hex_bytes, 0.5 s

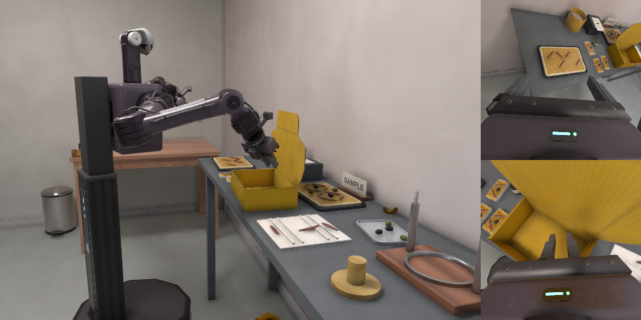R 107 253 1140, 45 73 51, 75 0 -67, 21. L -233 162 1861, 73 62 -29, -11 -31 -95, 110. Base. Camera 394, 0 21 98, 100 -1 0

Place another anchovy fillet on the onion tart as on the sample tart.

527D17699550815AD9CEC800800800800800800000800800800
